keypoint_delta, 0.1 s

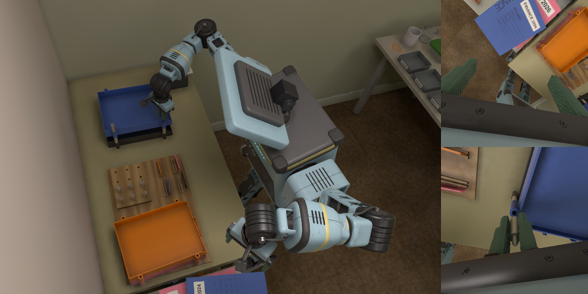R -142 1433 1104, 0 100 -1, -71 0 71, 14. L 158 1043 354, -1 100 0, -78 -1 62, 110. Base. Camera 1611, 7 83 55, 100 -8 0

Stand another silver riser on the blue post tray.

R500519500490500510510500490 L500500500 B500500500
